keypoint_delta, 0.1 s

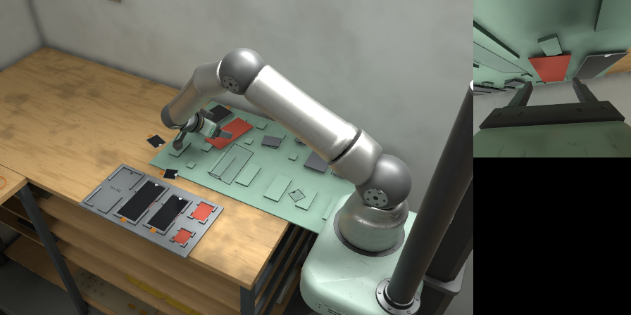R -72 930 1125, 52 67 54, -72 0 70, 82. Base. Camera 990, -1 69 73, 100 1 0

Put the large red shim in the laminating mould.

R542473544450556446449557446 B500500500
